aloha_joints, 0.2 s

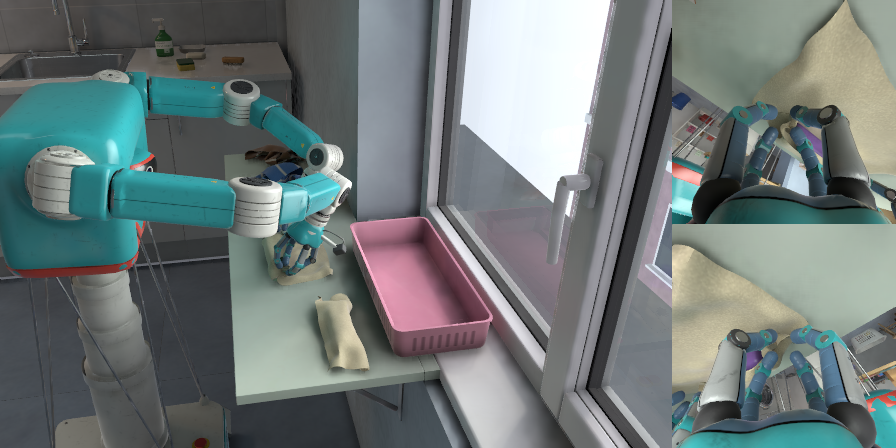R joints 81 26 -83 68 110 -91 -131, 433 -94 31, -47 0 -88, -88 -10 47, 25, tips 0 -19 123, 19 0 123, 0 19 123, -19 0 123. L joints 85 22 -90 59 -63 90 50, 446 76 32, -48 0 -88, 88 0 -48, 24, tips 0 19 123, 19 0 123, 0 -19 123, -19 0 123. Torso joints 384. Base. Camera 335 -1285 768, 15 87 -47, 98 -18 -1
[1.491, 0.378, -1.566, 1.034, -1.107, 1.571, 0.873, 0.19, 0.000, 0.019, 0.123, 0.019, 0.000, 0.123, 0.000, -0.019, 0.123, -0.019, 0.000, 0.123, 1.416, 0.462, -1.457, 1.181, 1.925, -1.596, -2.294, 0.20, 0.000, -0.019, 0.123, 0.019, 0.000, 0.123, 0.000, 0.019, 0.123, -0.019, 0.000, 0.123, 0.384, 0.000, 0.000, 0.000]

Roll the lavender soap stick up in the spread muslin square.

[1.500, 0.393, -1.563, 1.060, -1.113, 1.559, 0.885, 0.27, 0.000, 0.025, 0.123, 0.025, 0.000, 0.123, 0.000, -0.025, 0.123, -0.025, 0.000, 0.123, 1.423, 0.474, -1.455, 1.200, 1.917, -1.587, -2.275, 0.28, 0.000, -0.025, 0.123, 0.025, 0.000, 0.123, 0.000, 0.025, 0.123, -0.025, 0.000, 0.123, 0.384, 0.000, 0.000, 0.000]
